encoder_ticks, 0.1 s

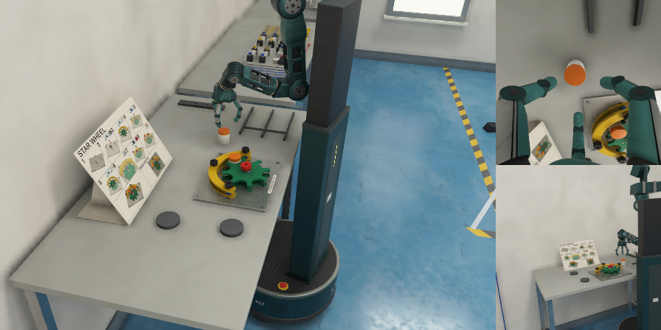R joints -44 -16 132 -36 -96 -124, 283 109 120, 0 1 -100, -92 38 0, 78, tips 0 -47 152, 41 24 152, -41 24 153. Torso joints 820. Base. Camera -635 1573 1053, 40 -73 -56, -87 -49 2
1543,1871,3548,1635,952,641,78,0,-47,152,41,24,152,-41,24,153,820,0,0,2048

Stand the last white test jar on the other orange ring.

1575,1870,3509,1629,972,680,78,0,-47,152,41,24,153,-41,24,152,820,0,0,2048
